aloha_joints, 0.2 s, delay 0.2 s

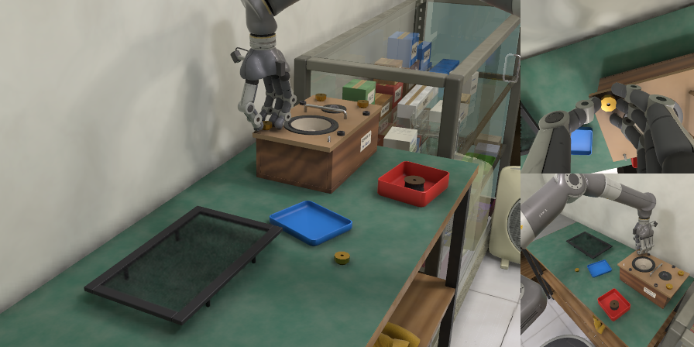R joints 4 64 -32 60 9 75 70, 733 -239 148, -2 -3 -100, -55 -83 3, 24, tips 0 -22 176, 30 15 176, 0 25 179, -30 16 176. Torso joints 843. Base. Camera 378 1218 683, 22 -88 -41, -97 -24 -1
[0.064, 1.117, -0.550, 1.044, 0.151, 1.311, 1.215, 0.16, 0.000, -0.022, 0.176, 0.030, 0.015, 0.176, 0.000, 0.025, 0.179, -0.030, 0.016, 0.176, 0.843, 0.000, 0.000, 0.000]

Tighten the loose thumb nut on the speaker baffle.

[0.010, 1.189, -0.735, 0.998, 0.302, 1.432, 1.965, 0.06, 0.000, -0.013, 0.172, 0.030, 0.015, 0.176, 0.000, 0.016, 0.176, -0.030, 0.015, 0.176, 0.843, 0.000, 0.000, 0.000]
